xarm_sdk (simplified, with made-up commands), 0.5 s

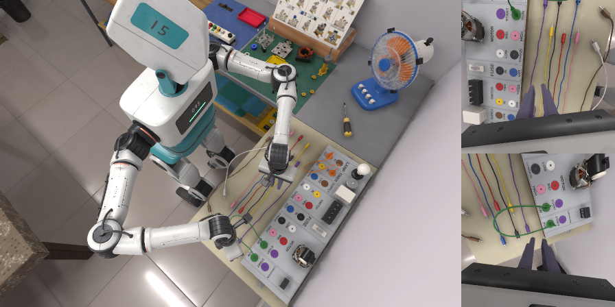R 507 -314 125, 19 -5 -98, 83 -53 19, 18. L 515 -22 111, 11 -5 -99, -99 -14 -10, 18. Base. Camera 564 -332 1096, -26 31 -91, 84 54 -6
right.set_servo_cartesian([507.3, -314.3, 125.2, 168.9, -3.4, 58.1])
right.set_gripper_position(120)
left.set_servo_cartesian([515.1, -21.9, 111.3, -174.1, -3.7, -82.6])
left.set_gripper_position(120)
base.move(0.0, 0.0, 0.0)

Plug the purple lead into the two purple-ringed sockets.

right.set_servo_cartesian([497.7, -289.6, 85.0, 173.6, 21.8, 70.7])
left.set_servo_cartesian([534.2, 99.2, 91.9, -177.2, 21.2, -89.2])
